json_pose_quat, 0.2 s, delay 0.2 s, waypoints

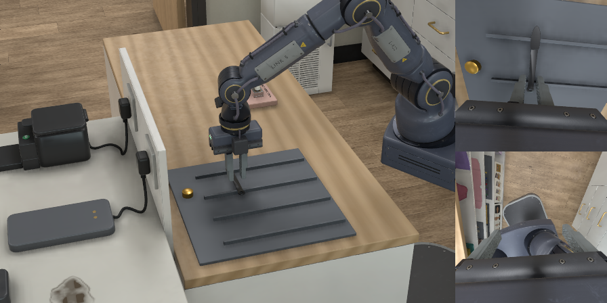R 251 -169 281, 0 0 -100, -31 -95 0, 110. L 290 596 50, 0 0 -100, -54 -84 0, 18. Base. Camera -666 1672 1000, 57 -63 -53, -75 -66 -2
{"right": {"position": [0.251, -0.169, 0.281], "rotation": [0.001, -0.988, 0.155, 0.002], "gripper": 0.110}, "left": {"position": [0.290, 0.596, 0.050], "rotation": [0.002, 0.959, -0.284, -0.001], "gripper": 0.018}, "base": [0.000, 0.000, 0.000]}

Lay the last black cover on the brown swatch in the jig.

{"right": {"rotation": [0.001, -0.989, 0.150, 0.001]}, "left": {"position": [0.290, 0.595, 0.047], "rotation": [0.001, 0.958, -0.285, -0.004]}, "base": [0.000, 0.000, -0.001]}
